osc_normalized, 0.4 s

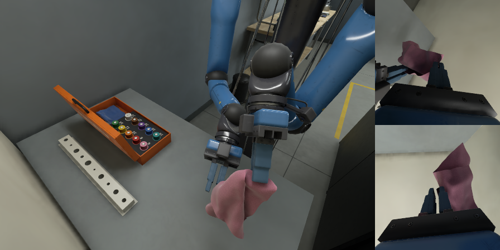R 544 85 260, 87 30 -40, -32 95 0, 13. L 532 163 394, 61 38 -69, 60 36 72, 2. Base. Camera 774 164 701, -58 -44 -69, -63 77 4

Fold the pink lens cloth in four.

[-0.006, 0.005, -0.004, 0.000, 0.000, 0.000, 1.00, 0.000, 0.000, 0.000, 0.000, 0.000, 0.000, 1.00, 0.000, 0.000, 0.000]
